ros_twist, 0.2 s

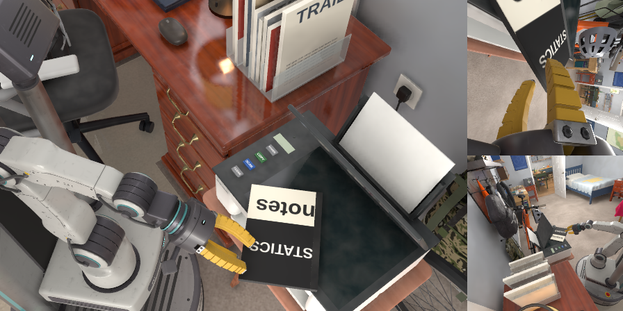R 413 -52 76, 82 -12 -56, 56 -9 83, 39. Camera 451 -405 998, -8 53 -84, 99 16 0

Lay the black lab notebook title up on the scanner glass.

twist: {linear: {x: -0.026, y: -0.092, z: 0.036}, angular: {x: 0.07, y: 0.34, z: -0.26}}
gripper: {position: 0.003}
